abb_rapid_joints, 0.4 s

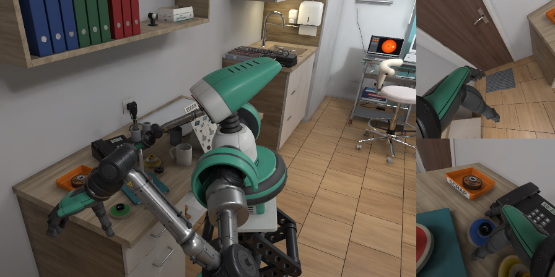R joints 76 75 -86 101 -104 30 -143, 554 -294 24, 0 35 -94, 100 1 1, 96, tips 15 -12 123, 23 102 126, 6 106 126, -10 40 66, -21 39 59. L joints -48 75 105 113 95 -98 8, 354 480 373, 0 0 -100, -100 0 0, 96, tips 15 12 123, 21 -106 124, 4 -106 125, -13 -107 122, -28 -104 102. Torso joints 190. Base. Camera 4 1020 914, 12 -88 -46, -99 -15 3
T_ROB_R: MoveAbsJ [76.2,74.8,-86.3,101.0,-104.1,29.5,-143.3], vmax, fine, tool0;
T_ROB_R: g_MoveTo 96.0;
T_ROB_R: Set_thumb [15.1,-11.8,123.0];
T_ROB_R: Set_index [23.3,101.7,125.6];
T_ROB_R: Set_middle [6.2,106.4,125.7];
T_ROB_R: Set_ring [-9.8,39.8,66.2];
T_ROB_R: Set_little [-21.3,38.7,59.5];
T_ROB_L: MoveAbsJ [-48.3,74.6,105.3,112.7,95.2,-97.8,7.9], vmax, fine, tool0;
T_ROB_L: g_MoveTo 96.0;
T_ROB_L: Set_thumb [15.0,12.0,123.1];
T_ROB_L: Set_index [21.1,-105.7,124.2];
T_ROB_L: Set_middle [4.0,-106.2,125.3];
T_ROB_L: Set_ring [-12.6,-106.9,121.5];
T_ROB_L: Set_little [-28.2,-104.4,102.2];
Set_torso [190.2];
Set_base [0.0,0.0,0.0];

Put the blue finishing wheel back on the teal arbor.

T_ROB_R: MoveAbsJ [75.6,74.6,-86.5,100.7,-104.7,28.7,-143.1], vmax, fine, tool0;
T_ROB_R: Set_thumb [15.2,-7.9,124.0];
T_ROB_R: Set_index [23.5,103.2,124.8];
T_ROB_R: Set_middle [6.1,105.0,125.7];
T_ROB_R: Set_ring [-9.9,39.8,66.2];
T_ROB_R: Set_little [-21.1,38.6,59.4];
